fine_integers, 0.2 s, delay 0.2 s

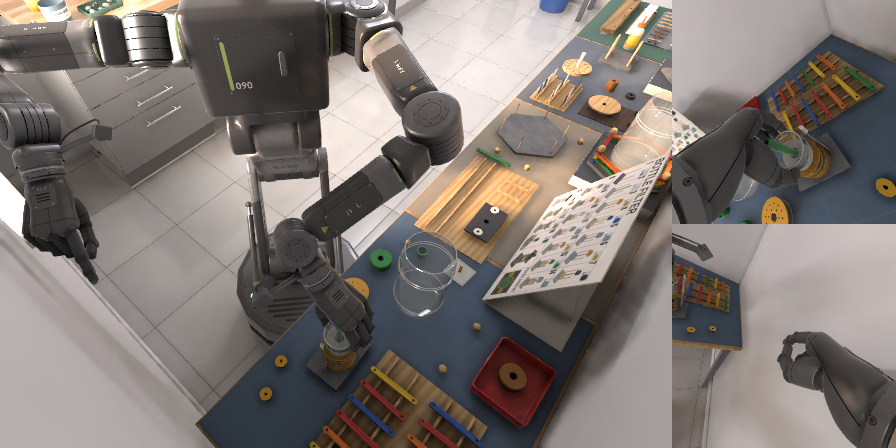R 439 -303 312, 17 4 -98, 96 21 17, 0, tips 32 78 95, 29 110 122, 6 40 64, -10 37 59, -22 37 54. L 549 114 135, 0 1 -100, -71 -71 0, 58, tips 15 -12 124, 21 -85 126, 4 -84 125, -13 -79 121, -28 -81 109. Base. Camera 865 92 893, -61 4 -79, 9 100 -2
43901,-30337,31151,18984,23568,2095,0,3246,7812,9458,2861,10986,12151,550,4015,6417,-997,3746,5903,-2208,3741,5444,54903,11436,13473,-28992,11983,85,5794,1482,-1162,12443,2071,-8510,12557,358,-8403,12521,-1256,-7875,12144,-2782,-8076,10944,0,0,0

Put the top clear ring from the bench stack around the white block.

43892,-30350,31155,18985,23569,2095,0,3244,7827,9437,2858,11003,12144,549,3988,6496,-1004,3767,5906,-2170,3754,5517,54914,11447,11122,-28996,11964,64,4346,1513,-2292,12340,2033,-7773,12547,383,-7979,12452,-1258,-7857,12142,-2780,-8140,10936,-14,1,0
